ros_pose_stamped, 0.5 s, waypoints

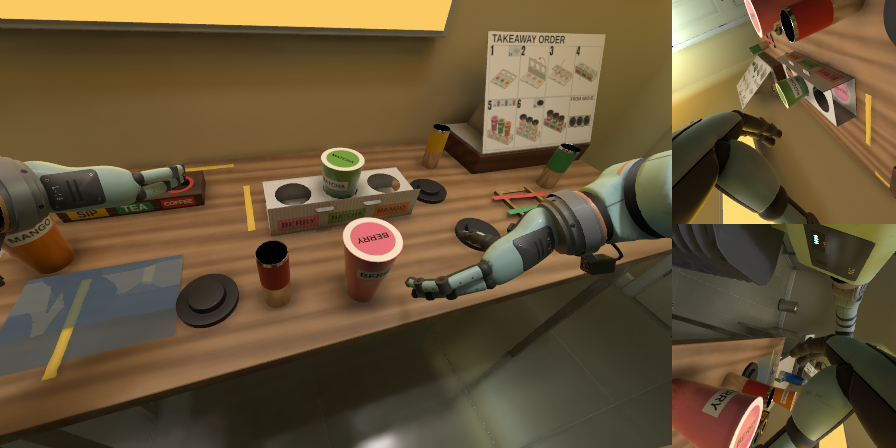R 365 -230 173, 67 38 -64, -50 87 0, 81, tips 13 -21 98, 18 99 99, 4 100 99. L 557 122 207, 91 -1 -42, 1 100 -1, 81, tips 13 15 101, 18 -93 102, 4 -93 104. Base. Head -17 31. Camera 200 -27 431, 68 -25 -69, -29 -96 7
right_pose: {position: {x: 0.3653, y: -0.2297, z: 0.1726}, orientation: {x: -0.234, y: 0.875, z: 0.109, w: 0.411}}
right_gripper: {position: 0.0806}
right_thumb: {thumb_x: 0.0131, thumb_y: -0.0206, thumb_z: 0.0977}
right_index: {index_x: 0.0179, index_y: 0.0990, index_z: 0.0985}
right_middle: {middle_x: 0.0036, middle_y: 0.0998, middle_z: 0.0994}
left_pose: {position: {x: 0.5571, y: 0.1224, z: 0.2072}, orientation: {x: 0.003, y: 0.843, z: -0.006, w: 0.537}}
left_gripper: {position: 0.0806}
left_thumb: {thumb_x: 0.0127, thumb_y: 0.0147, thumb_z: 0.1013}
left_index: {index_x: 0.0175, index_y: -0.0927, index_z: 0.1024}
left_middle: {middle_x: 0.0037, middle_y: -0.0932, middle_z: 0.1037}
base: {forward: 0.0000, left: 0.0000, turn_left: 0.000}
head: {pan: -0.301, tilt: 0.539}

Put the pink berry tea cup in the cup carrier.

right_pose: {position: {x: 0.3985, y: -0.2103, z: 0.1555}, orientation: {x: -0.234, y: 0.875, z: 0.109, w: 0.411}}
right_thumb: {thumb_x: 0.0126, thumb_y: -0.0182, thumb_z: 0.0989}
right_index: {index_x: 0.0179, index_y: 0.0950, index_z: 0.1005}
right_middle: {middle_x: 0.0036, middle_y: 0.0978, middle_z: 0.1004}
left_pose: {position: {x: 0.5573, y: 0.1217, z: 0.2065}, orientation: {x: 0.003, y: 0.843, z: -0.006, w: 0.537}}
left_gripper: {position: 0.0803}
left_thumb: {thumb_x: 0.0128, thumb_y: 0.0145, thumb_z: 0.1013}
left_index: {index_x: 0.0178, index_y: -0.0931, index_z: 0.1018}
left_middle: {middle_x: 0.0037, middle_y: -0.0933, middle_z: 0.1036}
base: {forward: -0.0002, left: 0.0001, turn_left: 0.000}
